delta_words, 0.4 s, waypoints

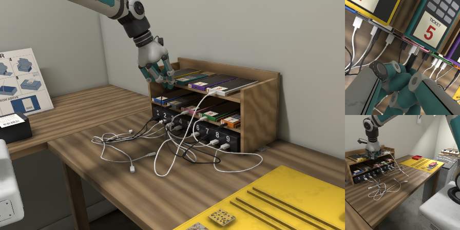R -40 283 1062, 36 93 5, 25 -4 -97, 6, tips 0 -6 145, -21 7 91, 8 10 148, 15 3 115, 9 -7 117. Base. Camera 459, -2 34 94, 100 7 0

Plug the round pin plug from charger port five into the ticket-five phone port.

R down 4 near 2 tipaway 1 cw 1 tipright 1 close 6t500502499i501500503m498496498r499495496l502504495 B500500500
